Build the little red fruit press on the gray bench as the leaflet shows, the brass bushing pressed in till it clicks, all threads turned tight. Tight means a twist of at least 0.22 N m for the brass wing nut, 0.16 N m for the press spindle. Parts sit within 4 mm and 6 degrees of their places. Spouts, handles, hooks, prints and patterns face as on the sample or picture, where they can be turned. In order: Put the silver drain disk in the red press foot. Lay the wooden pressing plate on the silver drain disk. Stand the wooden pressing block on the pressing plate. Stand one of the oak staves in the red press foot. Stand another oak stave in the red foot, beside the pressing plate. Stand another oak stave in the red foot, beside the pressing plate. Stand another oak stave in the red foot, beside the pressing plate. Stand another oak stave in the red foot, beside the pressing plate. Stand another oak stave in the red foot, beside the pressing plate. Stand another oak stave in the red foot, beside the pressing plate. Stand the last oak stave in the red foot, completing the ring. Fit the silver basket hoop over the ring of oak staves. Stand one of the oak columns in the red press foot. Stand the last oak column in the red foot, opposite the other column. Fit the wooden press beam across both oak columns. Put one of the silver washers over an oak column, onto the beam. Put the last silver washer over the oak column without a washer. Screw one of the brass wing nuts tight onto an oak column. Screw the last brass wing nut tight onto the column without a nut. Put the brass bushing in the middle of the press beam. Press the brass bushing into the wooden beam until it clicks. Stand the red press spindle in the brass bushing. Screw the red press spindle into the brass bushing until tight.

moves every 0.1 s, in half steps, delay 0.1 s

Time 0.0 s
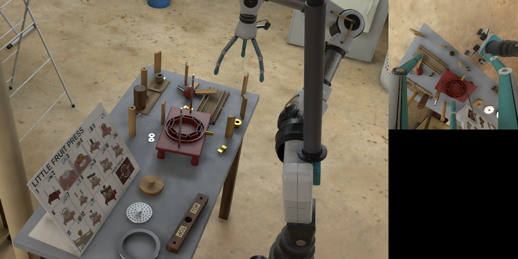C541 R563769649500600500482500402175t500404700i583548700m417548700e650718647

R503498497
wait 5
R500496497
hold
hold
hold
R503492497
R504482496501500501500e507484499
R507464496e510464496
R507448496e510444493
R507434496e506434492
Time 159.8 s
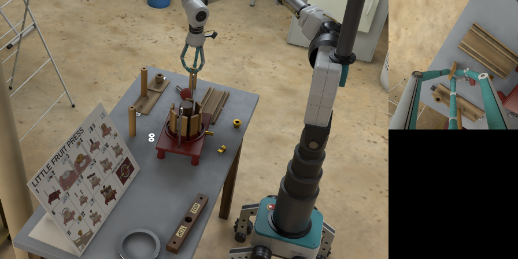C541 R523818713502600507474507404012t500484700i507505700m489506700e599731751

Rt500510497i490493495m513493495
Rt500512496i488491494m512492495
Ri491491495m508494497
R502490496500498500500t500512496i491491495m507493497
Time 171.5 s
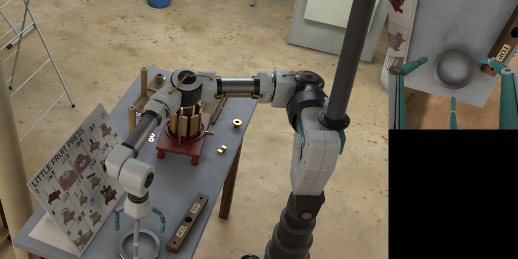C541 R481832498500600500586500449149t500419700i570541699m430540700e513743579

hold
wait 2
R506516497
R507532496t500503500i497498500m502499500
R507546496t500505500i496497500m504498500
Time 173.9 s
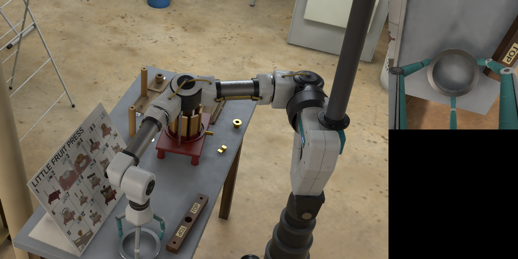C541 R482838498500600500586500449128t500430699i561536699m440535700e513744581

R522396572
R526388593
R531386607
R532388615e526432620
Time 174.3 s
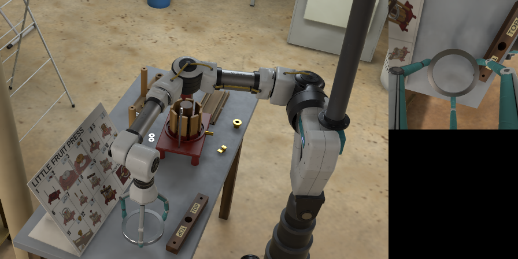C541 R486819513499600499586500449128t500430699i561536699m440535700e514734597

R533392619
R535394620
R536398622
R536402625
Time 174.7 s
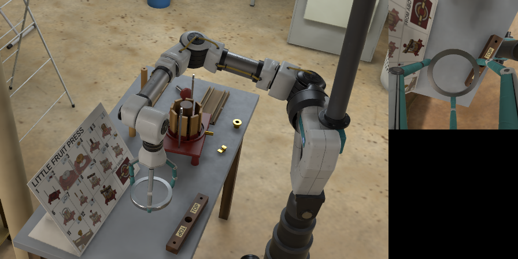C541 R490804531499600499586500449128t500430699i561536699m440535700e521724617

R536406627501502499500
R537408629
R537412632
R538414633e583478605
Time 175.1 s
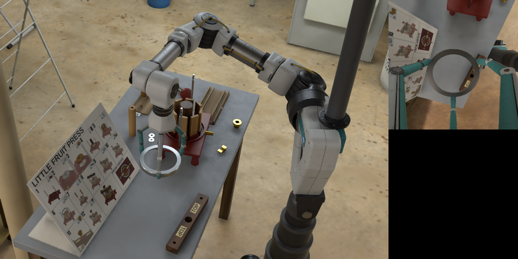C541 R496789552499600499586500448128t500430699i561536699m440535700e532718637

R538420636e592484606
R540426638i481490501
R539432640
R539440643501502499500
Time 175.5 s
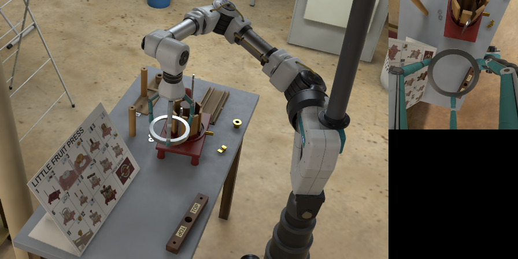C541 R502776575500600499586500448128t500430699i561536699m440535700e548716654

R542450646
R542464649
R542484649e613538576
R540508638e609542565
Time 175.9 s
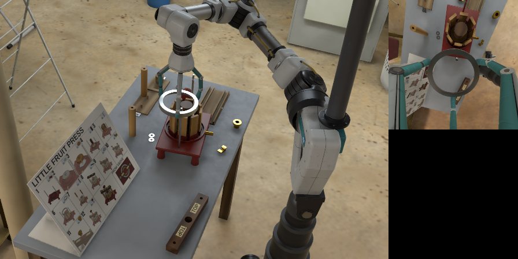C541 R509769600500600499585500448128t500430699i561536699m440535700e566721668

R535534620
R528562599
R522588577
R516604553
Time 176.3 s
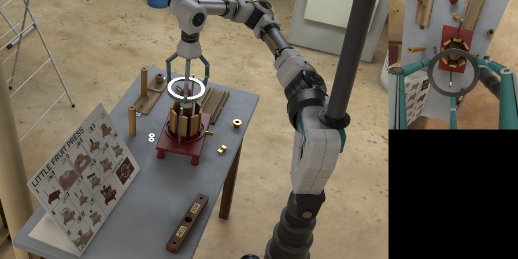C541 R514775620500600499585500448128t500430699i561536699m440535700e581729676

R511606533
R506592516
R504568504
R503542500
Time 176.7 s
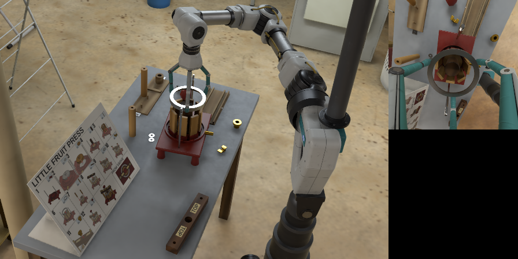C541 R516793627500600500585499448128t500430699i561536699m440535700e587735678

R503522497501502501500
Ri481489501m519491501
hold
hold
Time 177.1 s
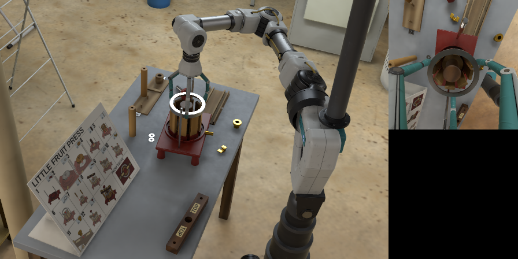C541 R516797627500600500585500447128t500430699i561536699m440535700e587736678

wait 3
R501498499
R499500501
R499504501
R499508501
R501510499
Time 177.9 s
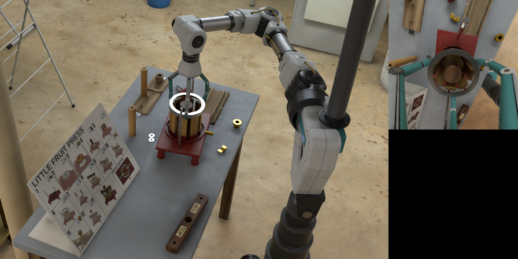C541 R516798627500600500585500447128t500430699i561536699m440535700e587736678

R503510497
R502510496
R502510496
R502512496t499509501i488493501m512494501
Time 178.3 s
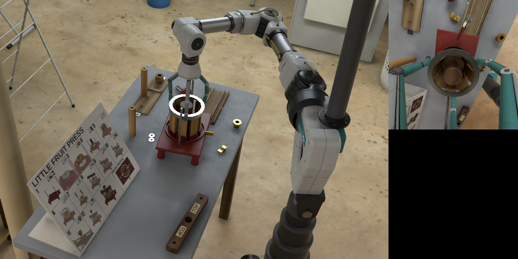C541 R515801627500600500585500447128t500430699i561536699m440535700e587737678

R503508497t500502500i497498500m503499500
R501504499t500499500i501500500m499500500
R503498497t500498500i501501500m499501500
Rt500498500i501501500m498501500
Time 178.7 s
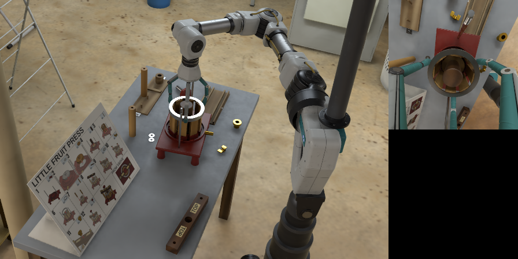C541 R515802627500600500585500447131t500429699i563537699m438536699e587737678

Rt500498500i502501500m498501500
Rt500494500i505503500m495503500
Rt500492500i506503500m493503500
Rt500494500
Rm497501500
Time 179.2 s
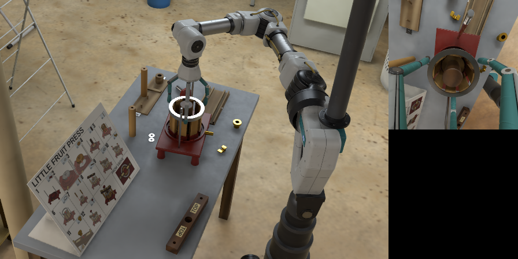C541 R516802627500600500585500447145t500421699i568540699m432539700e587737678

R501496499
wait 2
R502494496
R502484496
R502468496t500501500i499498500
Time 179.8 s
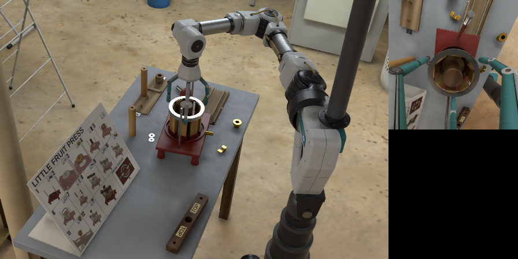C541 R515801627500600500585500447148t500420699i569541699m430540700e587737678

R497446497t500506500i494496500m505497500
R490424498t500512500i489493500m510494500
R473416500500498500500t500512500i488493500m510494500
R450420502t500512500i488493500m510494500
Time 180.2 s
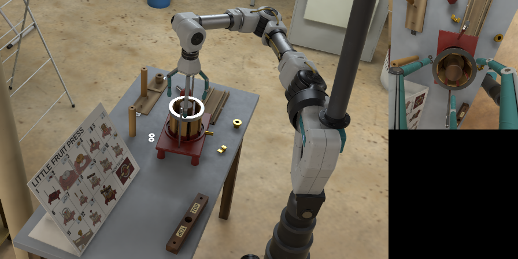C541 R514791627500600500585500447125t500431699i559534699m439535699e585735677

R421440505t500512500i488493500m511494500
R389462507t500512500i488493500m511494500e421468467
R365490510500498500500t500512500i489494500m511494500
R351514509t500512500i489494500m511494500
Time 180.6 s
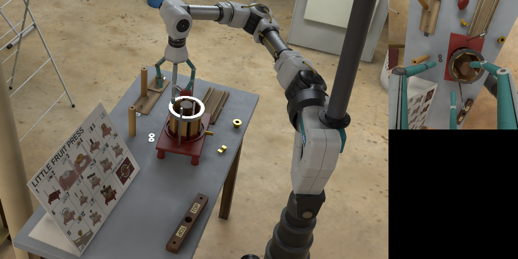C541 R497784629500600499585499448094t500446699i544525699m452527699e572730672

R350536511501498501500t500512500i489494500m510494500
R355554511t500512500i490494500m510494500
R375562509503498503500t500512500i490494500m510494500
R402564506t500512500i490494500m510494500
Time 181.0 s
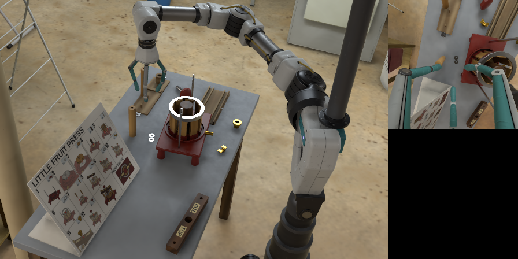C541 R473792631501600499586499449063t500462699i531518699m465520699e555730663

R436558504t500505500i496498500m510494500
R467550503t500505500i496498500m504498500
R489534500t500501500i500500501
R499518499t500505499i494497499m504498499
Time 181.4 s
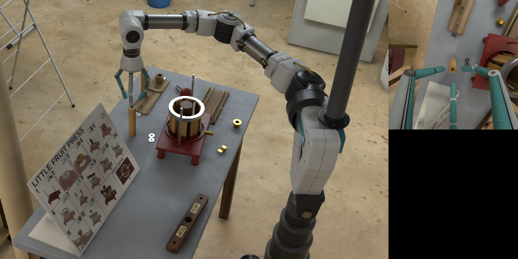C541 R464801632500600500586500449048t500470699i525515699m473516700e549733659

Rt500502500i499499500m502499500
Rt500504499i495497499m505497499
Rt500499501i502501501m500500501
hold
hold
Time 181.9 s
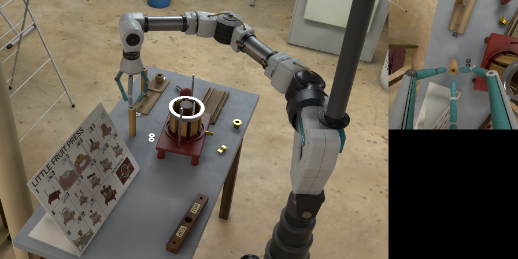C541 R464802632500600500586500449043t500472700i524514700m476514700e549733659

R501510499
R501526499
R503546500
R501556499t500504500i497498500m503498500
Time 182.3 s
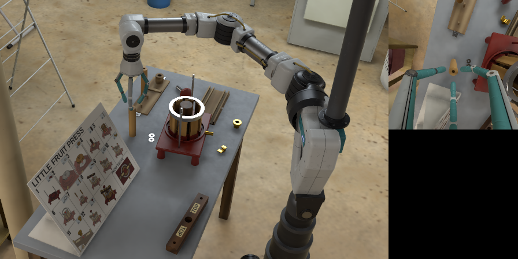C541 R464806632500600500586500449044t500471700i524514700m475514700e549735660

R504552499t500506500i495497500m505497500
R503542497t500506500m505497500e501514501
R503524497t500506500i495497500m505497500
R503512497t500506500i495497500m505497500
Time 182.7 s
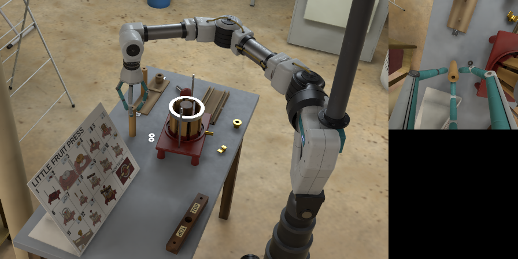C541 R464814632500600500586500449031t500478700i519511700m481511700e550737660

Rt500506500i495497500m505497500
Rt500506500i495497500m505497500
Rt500504498i495497498m505497498
Rt500508497i490494496m511494496
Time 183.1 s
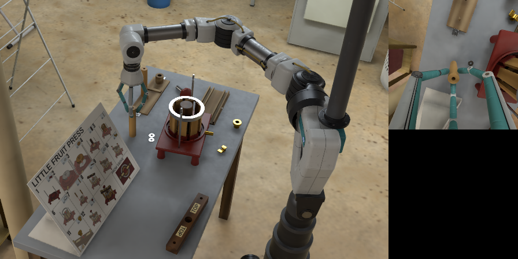C541 R464814632500600500586500449024t500483700i517510700m483510701e550737660

Rt500511495i485491493m516491493
Ri485492494m515491494
hold
hold
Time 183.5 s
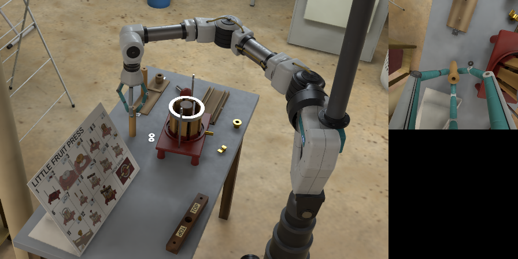C541 R464814632500600500586500449022t500483699i516509699m485509699e550737660

R503484497
R503466497500498500500
R506438495
R512412492
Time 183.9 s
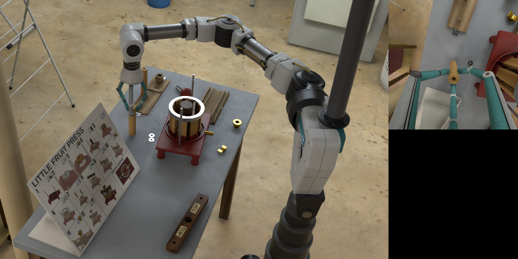C541 R465810632500600500586500450022t500483699i516509699m485509699e550736660

R522384483500498500500
R536366475500496500500
R552356465
R564356457500496500500e524450508
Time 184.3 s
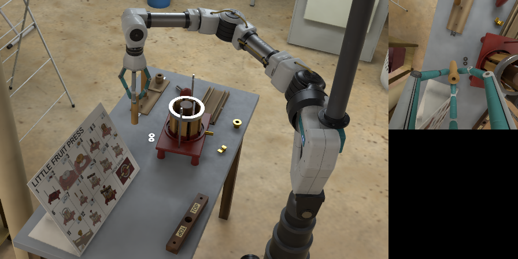C541 R469790629499600500587501451022t500483699i516509699m485509699e552729661

R577362451499496499500e528452510
R584368444499494499500e525454507
R592376437e525460507
R599382433501496499500e529452505
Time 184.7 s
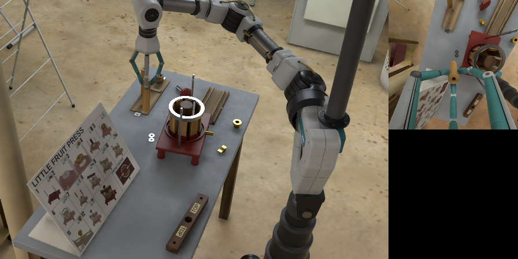C541 R482768620499600499589500453022t500483699i516509699m485509699e557721662

R605392431501496499500e535440503
R609400430501496499500e541436503
R605418431500496497500e542438502
R595436437e540448502
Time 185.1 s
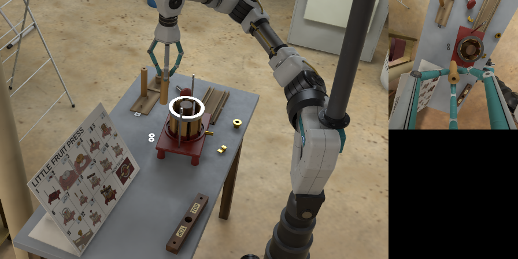C541 R499752609499600500590501455022t500483699i516509699m485509699e563710662

R576462449499498499500
R557484461499498499500
R535506476
R518518487
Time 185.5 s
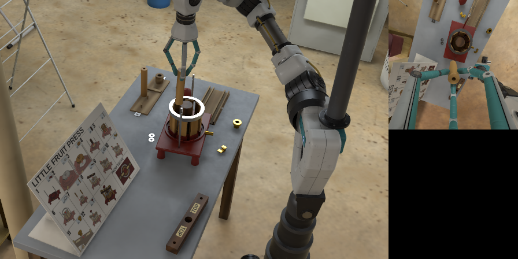C541 R509748602499600500590501456022t500483699i516509699m485509699e566706662

R507518493
Rt500510498i485493495
R503502497
hold
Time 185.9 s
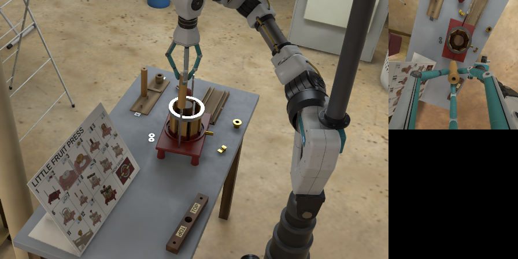C541 R510750601500600500590500457022t500483699i516509699m485509699e567707663

hold
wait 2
R503500497
R503504497501500501500
R503510497
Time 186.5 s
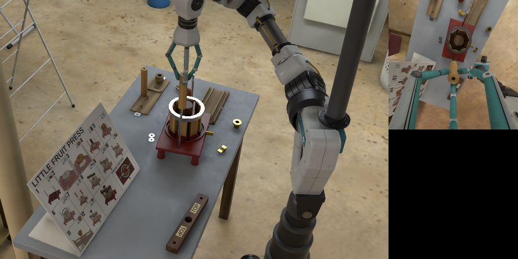C541 R510751601500600500590500457022t500483699i516509699m485509699e567707663

R503512497
R503512497501500501500
R502512496
R502512496
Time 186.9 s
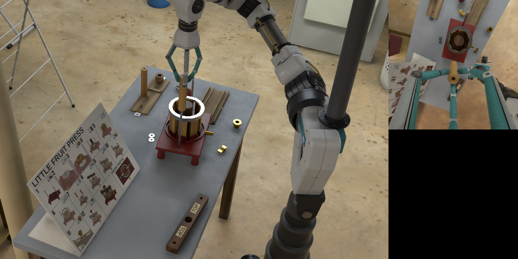C541 R510753602499600501590501457022t500483699i516509699m485509699e567708664

hold
hold
hold
hold
R503514497
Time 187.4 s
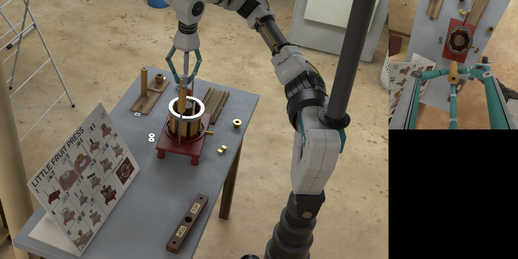C541 R510754601499600501590501457022t500483699i516509699m485509699e567709664

R501534499
R501564499
R501584499e509536519
R503602497e509540519
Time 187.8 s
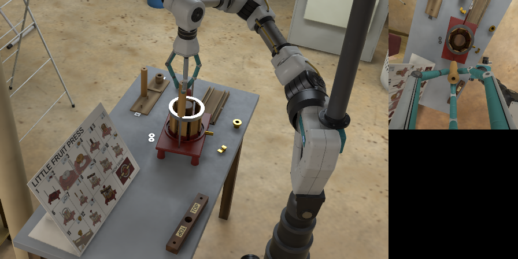C541 R510763602499600501590501457022t500483699i516509699m485509699e567713665

R503608497e509542519
R503614497e508542517
R501612499
R502610496
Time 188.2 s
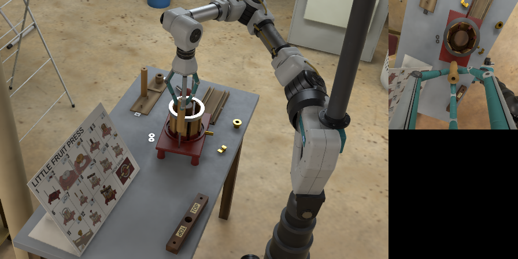C541 R510784602499600501590501456022t500483699i516509699m485509699e567719668

R503604497
R503584497
R501560499t500507498i489495496m511493496
R503534497t500503499i496498499m504498499
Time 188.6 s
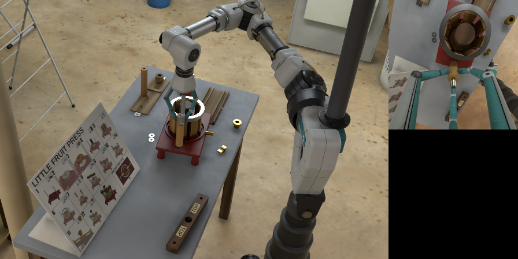C541 R510797602499600501590501457023t500483699i516509699m485509699e567724669

R503516497t500499500i501500500m499500500
Rt500499500i501501500m499501500
Rt500498500i501501500m498501500
Rt500498500i502501500m498501500
